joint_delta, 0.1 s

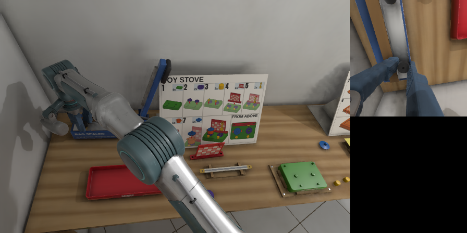R joints -7 56 47 1 76 -22, 761 92 81, 0 1 -100, -48 88 1, 24. Torso joints 56. Base. Camera 219 172 752, 43 -46 -78, -65 -76 9

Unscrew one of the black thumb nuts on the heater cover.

R502489521496490204492 B500500500
